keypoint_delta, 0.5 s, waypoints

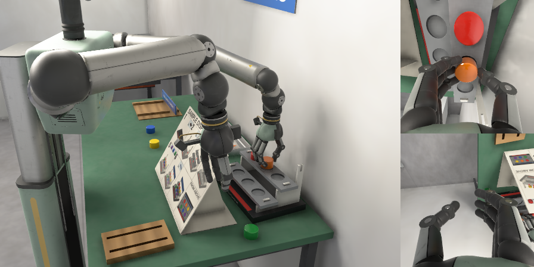R 55 486 772, 13 99 4, -28 0 96, 29, tips 0 -24 145, 23 23 147, 0 22 147, -23 22 147. L 247 659 1186, 0 100 0, 93 0 37, 39, tips 0 28 145, 23 -18 145, 0 -29 147, -23 -21 145. Base. Camera 1617, 0 43 90, 100 -1 0

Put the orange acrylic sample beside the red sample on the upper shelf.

R500500500501500495499500503t500500500i500500500m500500500r500500500 L500510500485500495513500506t500488497i500500500m500515496r500503499 B500500500
